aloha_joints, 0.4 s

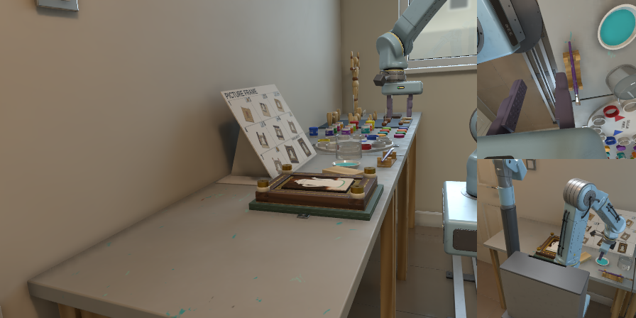R joints 34 0 4 134 -4 59 40, 320 -116 167, 1 17 -99, 100 -6 0, 40. Torso joints 398. Base. Camera 204 1108 304, 44 -87 -20, -90 -44 -7
[0.596, 0.002, 0.071, 2.342, -0.077, 1.035, 0.696, 0.55, 0.398, 0.000, 0.000, 0.000]

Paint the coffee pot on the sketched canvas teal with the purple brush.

[0.550, 0.042, 0.093, 2.376, -0.277, 0.822, 1.014, 0.26, 0.398, 0.000, 0.000, 0.000]
